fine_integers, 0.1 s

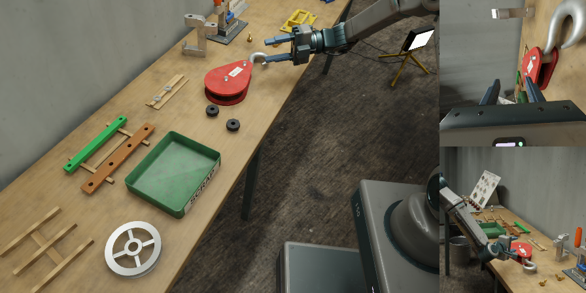R 405 -508 117, 97 21 -15, -14 -5 -99, 50. Camera 465 313 639, 7 -63 -77, -99 -12 1
40532,-50779,11710,-14314,11326,-9945,5024

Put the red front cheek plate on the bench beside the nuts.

41498,-50612,9596,-14274,11398,-10006,5024
